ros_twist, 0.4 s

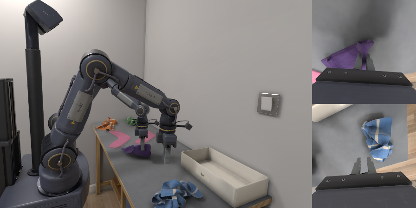R 456 -296 896, 0 0 -100, -26 -96 0, 18. L 481 25 822, 1 -5 -100, -28 -96 4, 11. Base. Camera 94 -906 1231, 44 89 -14, 90 -44 4

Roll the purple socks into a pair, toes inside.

right_twist: {linear: {x: 0.000, y: 0.001, z: 0.000}, angular: {x: 0.00, y: 0.00, z: 0.00}}
right_gripper: {position: 0.018}
left_twist: {linear: {x: 0.001, y: 0.041, z: 0.013}, angular: {x: -0.46, y: 0.11, z: 0.32}}
left_gripper: {position: 0.006}
cmd_vel: {linear: {x: 0.000, y: 0.000}, angular: {z: 0.000}}
